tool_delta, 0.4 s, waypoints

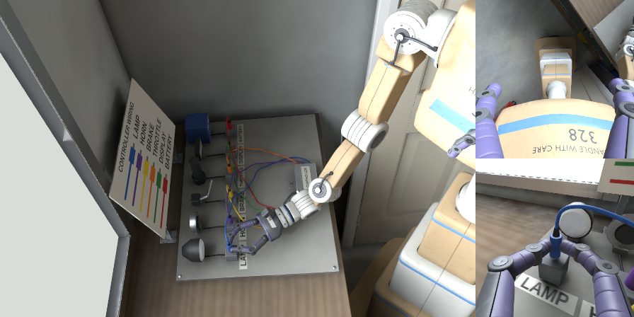R -135 1161 600, -89 16 -42, -42 1 91, 7, tips 0 -11 145, 0 12 146. L 356 644 442, 0 100 0, -78 0 63, 126, tips 0 75 146, 0 -74 147. Base. Camera 2090, -8 79 61, 99 10 0

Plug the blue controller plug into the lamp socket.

R491500500500500499493t500524486i500464478 L500501500 B500500500
